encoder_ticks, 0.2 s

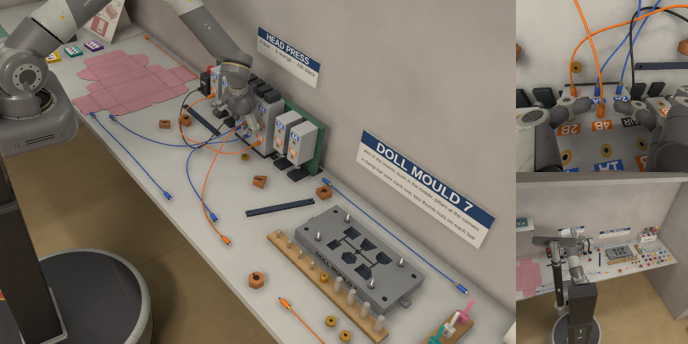R joints -13 54 -31 97 -102 -48 37, 686 -48 113, 22 20 -95, -14 98 17, 35, tips 0 -29 158, 30 124 158, 0 29 159, -30 125 156. Torso joints 867. Base. Camera -28 -1224 1107, 42 62 -66, 86 -51 6
1905,2659,1697,3147,889,1505,2468,35,0,-29,158,30,124,158,0,29,159,-30,125,156,867,0,0,2048

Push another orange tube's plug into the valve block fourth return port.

1904,2659,1697,3147,889,1506,2470,57,0,-40,162,30,127,155,0,39,165,-30,124,158,867,0,0,2048
